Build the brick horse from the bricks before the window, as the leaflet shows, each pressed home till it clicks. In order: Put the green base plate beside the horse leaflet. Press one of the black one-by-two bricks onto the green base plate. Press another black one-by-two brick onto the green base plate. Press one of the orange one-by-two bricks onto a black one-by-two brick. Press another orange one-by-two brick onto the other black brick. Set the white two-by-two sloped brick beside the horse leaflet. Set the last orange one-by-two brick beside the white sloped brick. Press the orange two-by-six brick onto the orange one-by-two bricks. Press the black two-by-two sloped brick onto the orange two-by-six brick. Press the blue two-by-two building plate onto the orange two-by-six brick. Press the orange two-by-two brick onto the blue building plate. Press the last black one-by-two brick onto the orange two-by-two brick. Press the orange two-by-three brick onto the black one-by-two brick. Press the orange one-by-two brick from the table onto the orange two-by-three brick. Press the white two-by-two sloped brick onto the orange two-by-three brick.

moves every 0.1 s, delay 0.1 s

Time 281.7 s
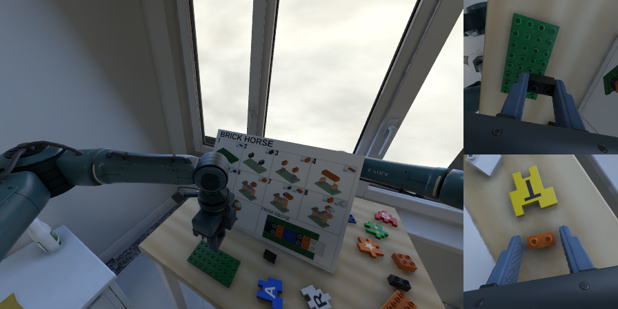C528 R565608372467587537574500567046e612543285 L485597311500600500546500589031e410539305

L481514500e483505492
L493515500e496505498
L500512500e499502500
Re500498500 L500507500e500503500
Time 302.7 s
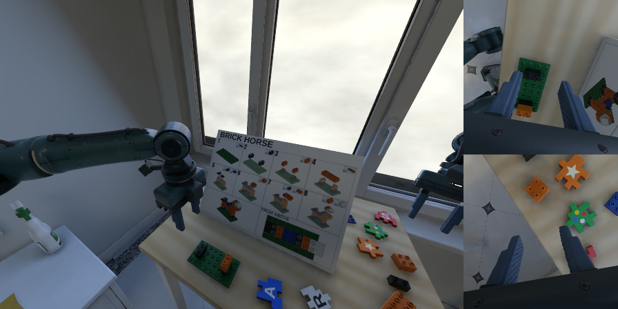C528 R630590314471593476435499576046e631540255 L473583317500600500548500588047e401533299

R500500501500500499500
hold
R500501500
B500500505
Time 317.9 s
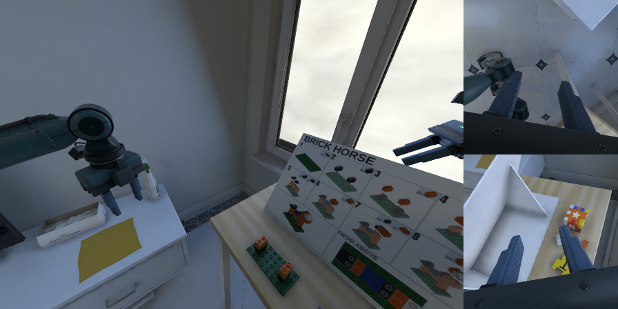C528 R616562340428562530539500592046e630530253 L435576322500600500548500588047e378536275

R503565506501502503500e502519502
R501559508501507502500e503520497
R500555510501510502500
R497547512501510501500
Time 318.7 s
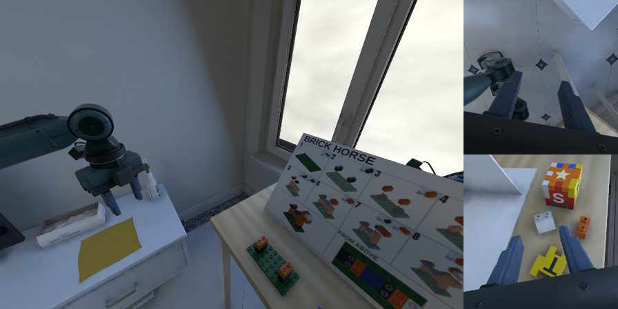C528 R614597348432559544554500584046e631542255 L435576322500600500548500588047e378536275

hold
R500500500
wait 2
R499500500
Re501508498 Le500499500
hold
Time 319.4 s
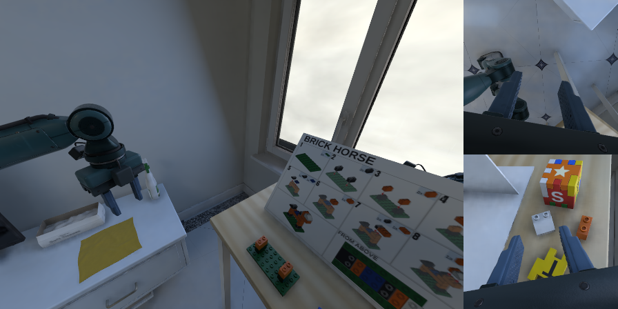C528 R613597348432559544555500584046e631544255 L435576322500600500548500588047e378536275

R501501500500500501500e501512497 Le500499500
Re500513497
R500501500e500512496
R499500500e500510496
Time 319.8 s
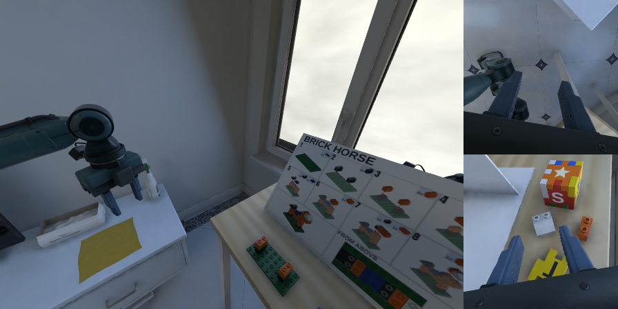C528 R613598348432559544555500584046e631548254 L435576322500600500548500588047e378536275

Re500510497
R499501500e500509499
Re499510497
Re499511498
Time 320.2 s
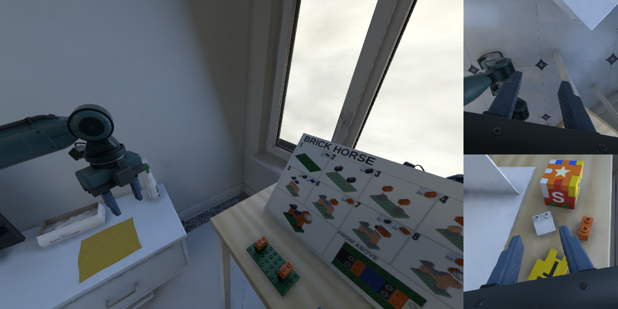C528 R613597348432559544555500584046e631552253 L435576322500600500548500588047e378535275

Re499511498
hold
hold
hold
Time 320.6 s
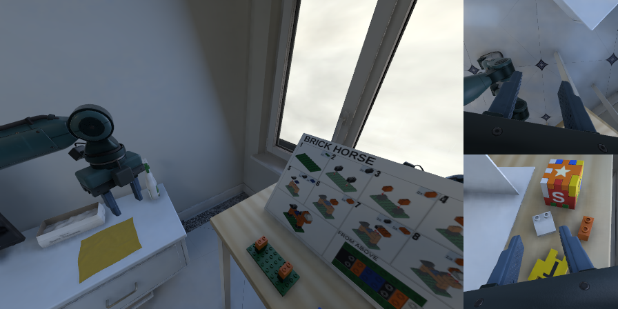C528 R613598348433559544555500584046e631555253 L435576322500600500548500588047e378536275

hold
R493510507
R485519514500500501500
R480522515500499501500
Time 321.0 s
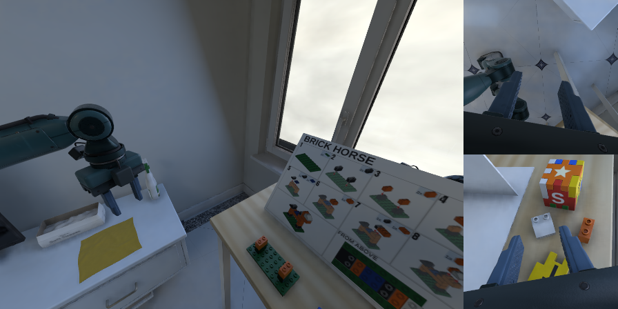C528 R610602351432559544555500584046e630558256 L435576322500600500548500588047e378536275

R481519513
R485514509
R491509506
R496504503
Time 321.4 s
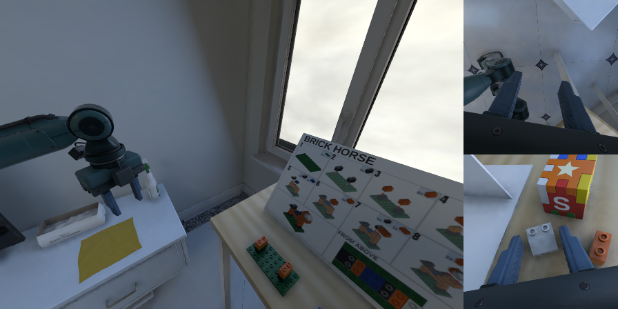C528 R604608355432558544554500584046e627561260 L435576322500600500548500588047e378536275

hold
hold
hold
R500499500500500500460
R500499500500500500460
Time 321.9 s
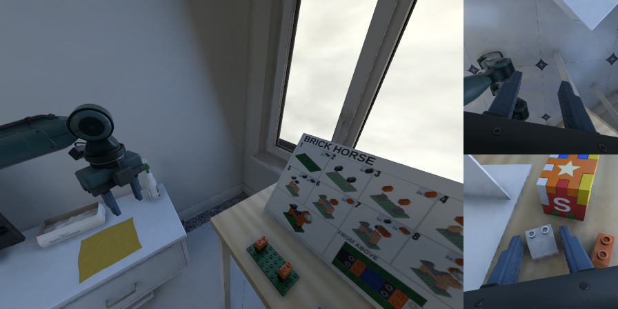C528 R603608356432558544554500584042e627561260 L435576322500600500548500588047e378536275

R500500500500500500460
R500500500500500500467
hold
hold
R503495499500501500500
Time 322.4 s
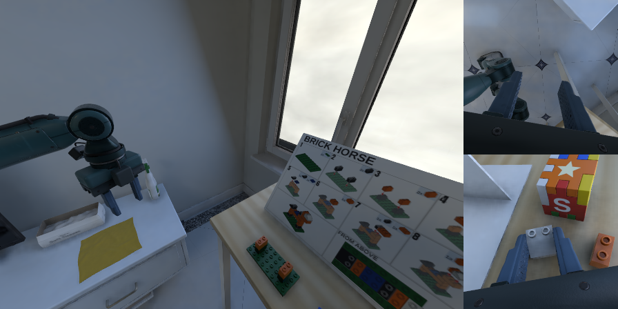C528 R603608356432558544554500584031e627561260 L435576322500600500548500588047e378536275

R508486497
R517476494500502500500
R524469492500504499500
R531462490500505499500
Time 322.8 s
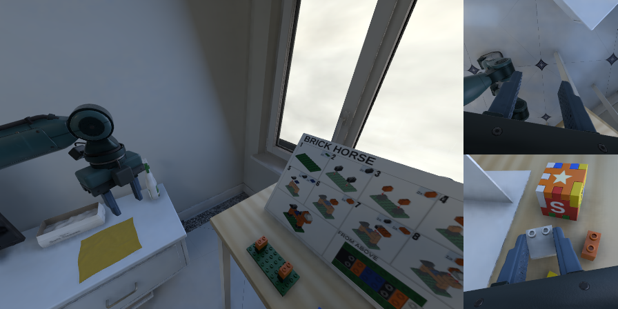C528 R611597353434559547558500581031e630557256 L435576322500600500548500588047e378536275

R536455489500505500500
R533448490499504500500
R526440490
R512435491499499499500
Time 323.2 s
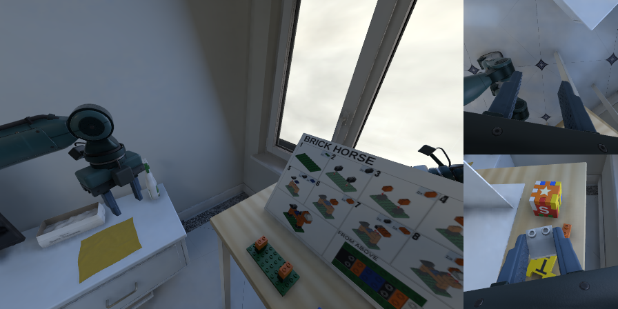C528 R624574348437560549562500579031e632550252 L435576322500600500548500588047e378536275

R500434493499497499500
R488434495499496498500
R479436495499498498500
R470440496499501498500
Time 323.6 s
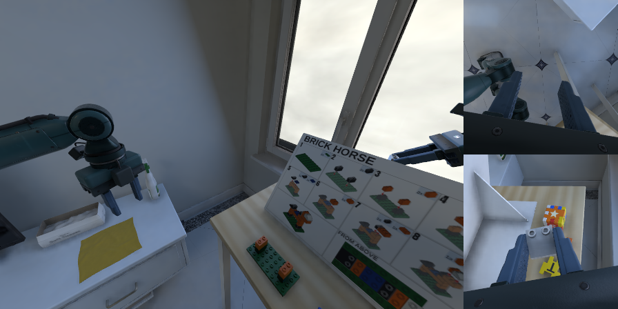C528 R618547346437562546559500581031e631543255 L435576322500600500548500588047e378536275

R463445496498504497500e498481502
R456450496497508496500e498481501
R451456495497512496500e497485504
R447463496496515497500e495486508
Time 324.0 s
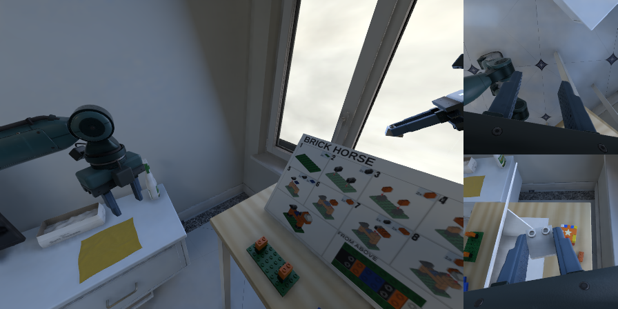C528 R602529344446567550568500574031e630536256 L435576322500600500548500588047e378536275

R443468496496518497500
R441475496496519497500
R440482495495521497500
R438491496495522498500
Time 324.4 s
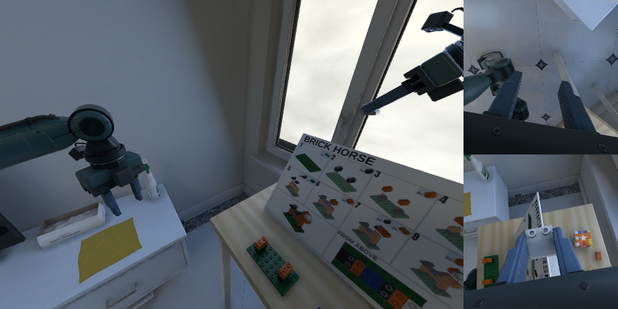C528 R577518343465573559585500552031e625528264 L435576322500600500548500588047e378536275

R437500497496522498500
R437510498496522499500
R440520498496522500500
R442530499497521500500e464481530
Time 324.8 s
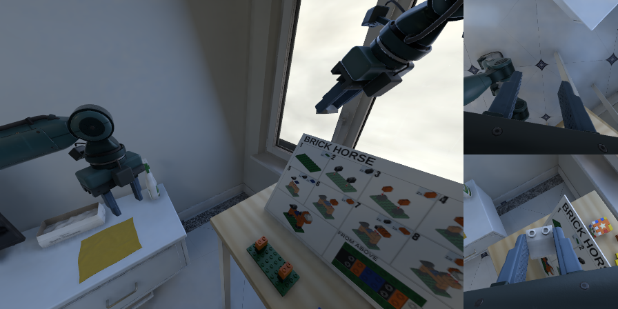C528 R551522342486577562597500522031e614519277 L435576322500600500548500588047e378536275

R446537501498519500500
R451543502500517500500
R456549502501516501500
R461553503502515501500
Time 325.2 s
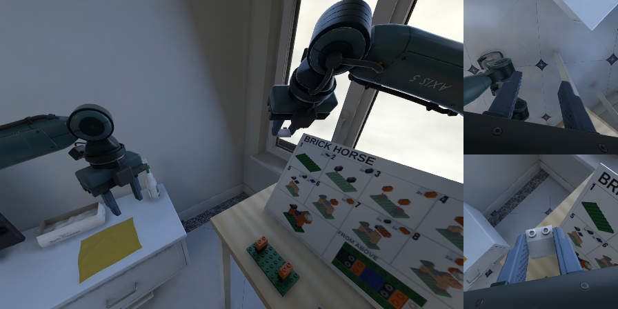C528 R530539343503577563600500496031e598515289 L435576322500600500548500588047e378536275

R466556504503514500500
R472559505504514499500
R478561505506513499500
R486563505508512499500e467525518
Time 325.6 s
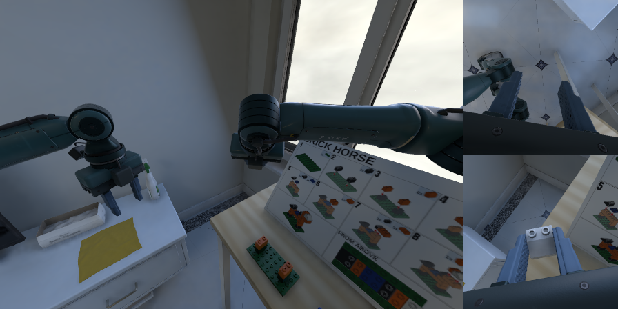C528 R517564345517573566597499476031e582523300 L435576322500600500548500588047e378536275

R492563505510511498500e470528515
R498560504510510498500e473530512
R502555503508508497500e478531509
R504548503507506498500e484527506
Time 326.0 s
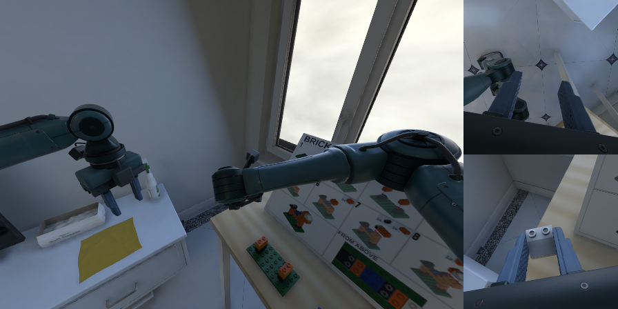C528 R516589347530563572592500461031e571535305 L435576322500600500548500588047e378536275

R504541502505504498500
R504534501503502499500
R502526501502501499500
R501518501
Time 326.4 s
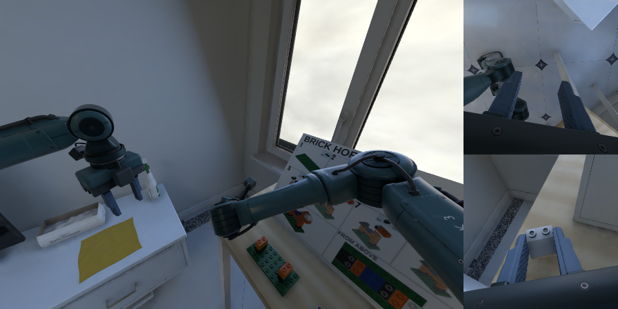C528 R517604348534558574591500458031e567544306 L435576322500600500548500588047e378536275

R500509500
hold
hold
hold
R500502500
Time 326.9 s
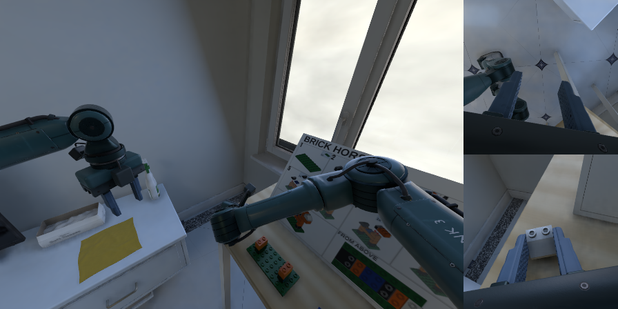C528 R517607348535558574591500458031e567546306 L435576322500600500548500588047e378536275

R500504500
R500505500
R500504500
R500504500
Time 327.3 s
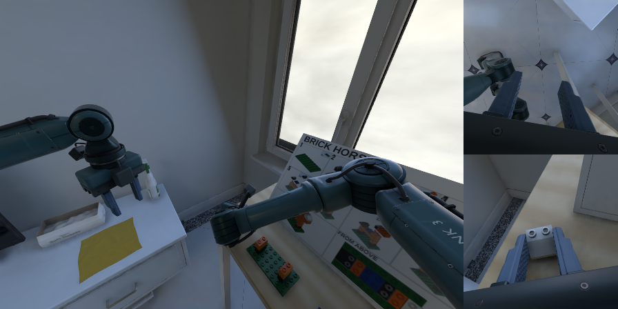C528 R517608348535558574591500458031e566547306 L435576322500600500548500588047e378536275

R500504500
R500500500
hold
hold
hold
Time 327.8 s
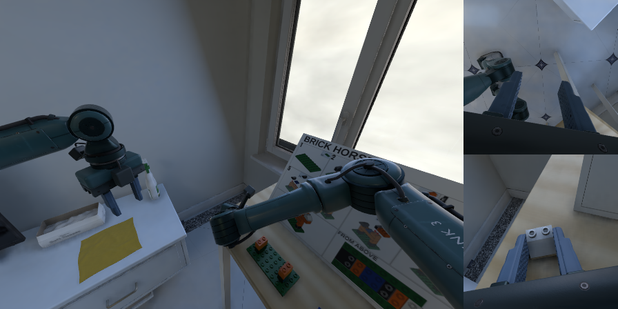C528 R517609348535558574591500458031e566547306 L435576322500600500548500588047e378536275

hold
hold
R500500500500500500512
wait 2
R501500500500501500500
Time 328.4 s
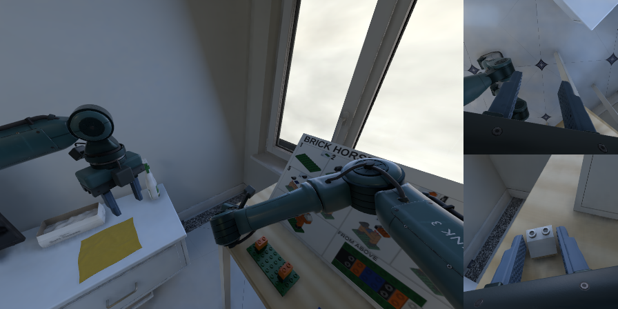C528 R517609348535558574591500458043e566547306 L435576322500600500548500588047e378536275

hold
R499492498
R497481495e500485500 Le500500500
R498470496498500501500e501471499
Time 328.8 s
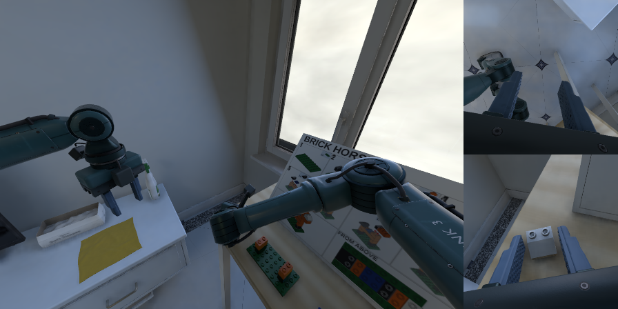C528 R517603347535558573590500457043e566544306 L435576322500600500548500588047e378536275

R500464500496499501500e506465497
R504456507493499503500
R509449512489498505487
R515445514486496506500
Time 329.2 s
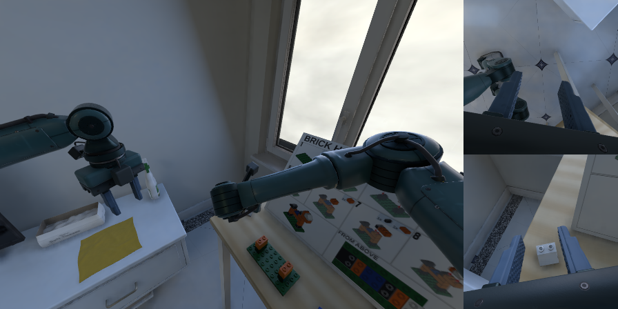C528 R519583350529569566591500459036e573530304 L435575322500600500548500588047e378536275

R520443514485493506500
R525442510487490505500
R529441505490488503500
R533443500493487501500
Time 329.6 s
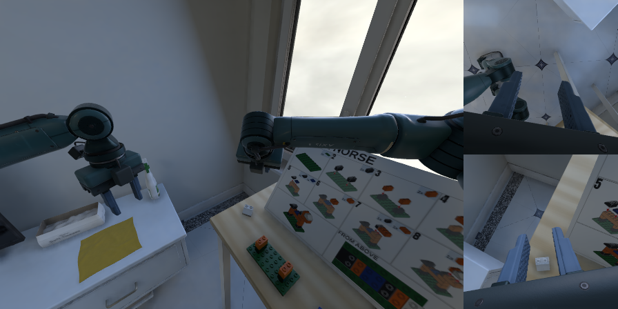C528 R528562353517580557596500471030e589520296 L435575322500600500548500588047e378536275

R537444497496485501500
R540448495498484500500e539489471
R543451494499483500500e537491469
R548455494501483500500
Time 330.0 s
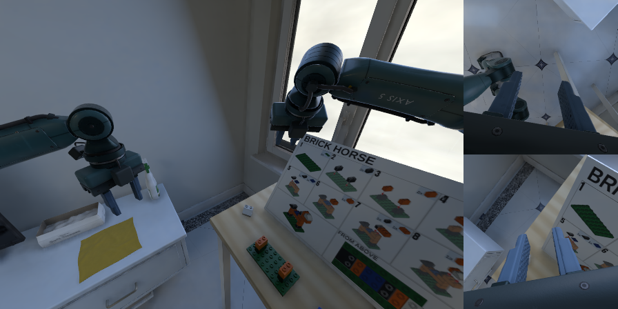C528 R548537351501583556600501498030e605516284 L435576322500600500548500588047e378536275

R553460495502482500500
R558468498504481500500
R560477500505481500500
R564488502506481501500
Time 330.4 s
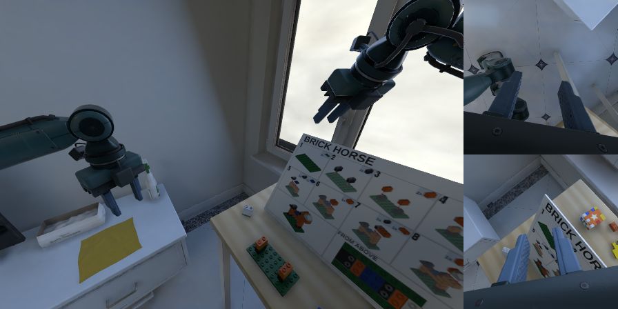C528 R569526349487580559598501521030e619521270 L435576322500600500548500588047e378536275

R564499504506481502500
R564511505507482502500
R561521504507482503500
R557531503506482503500
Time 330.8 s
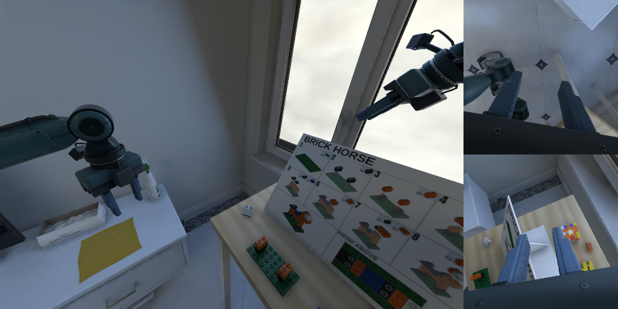C528 R596529350468573560588501547030e629532258 L435576322500600500548500588047e378536275

R551539502506482503500
R546547500506483503500e508517484
R541552498505484503500e505514489
R535557498504486503500
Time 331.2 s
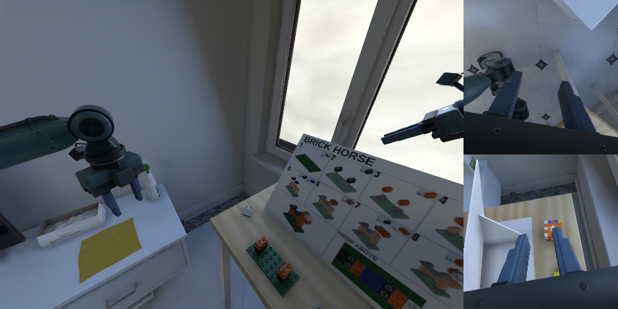C528 R615548350450566555574500567030e632540252 L435576322500600500548500588047e378536275

R530561498503488503500
R524564500503493503500
R516564504503500503500
R505559510502510502500
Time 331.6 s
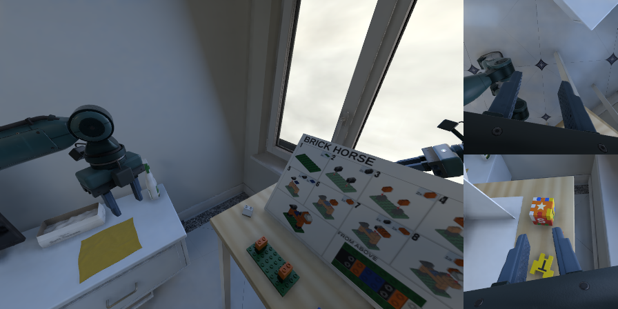C528 R626577351442560554568501573030e632547252 L435576322500600500548500588047e378536275

R494552515502520501500
R487544517501524501500
R485535515501523500500
R488527511501516500500
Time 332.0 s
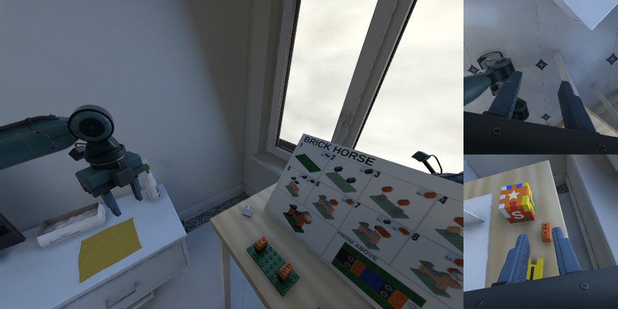C528 R622593357459559569586500551030e633551246 L435576322500600500548500588047e378536275

R491523507501509500500
R496514504
R497507502500501500500
hold
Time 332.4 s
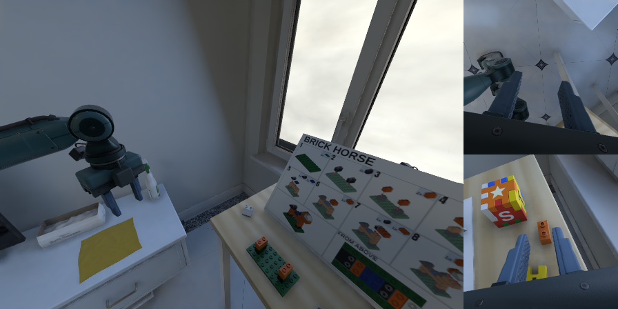C528 R620600359465559573590500544030e633552247 L435576322500600500548500588047e378536275

hold
R499507506
R497513512
R495517514e495504517
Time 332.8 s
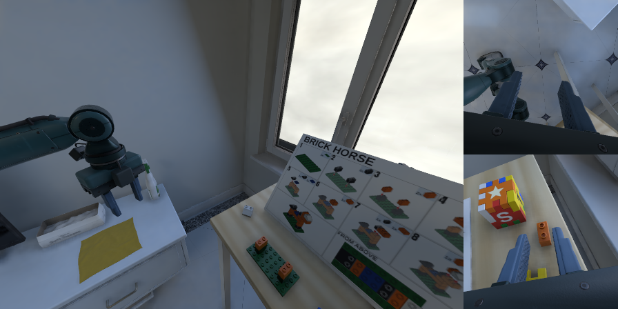C528 R619603362465559573590500544030e632553250 L435576322500600500548500588047e378536275

R495517512e495504516
R496512509e496504511
R497507506e497505507
hold
